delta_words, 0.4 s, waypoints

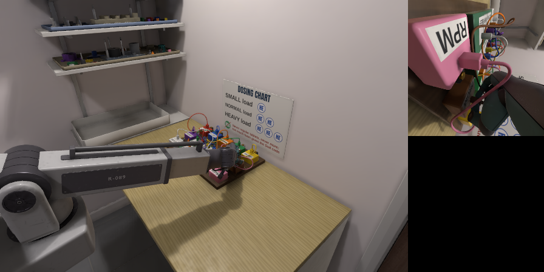R 149 632 886, 70 61 38, -46 -3 89, 0, tips 17 35 104, 19 58 103, 7 34 80, -8 30 72, -18 31 64. Base. Camera 693, -1 49 87, 100 3 0

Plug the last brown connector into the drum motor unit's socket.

R right 1 down 2 away 1 cw 1 open 6t501493500i498509503m499501504r499501503l500500502 B500500500
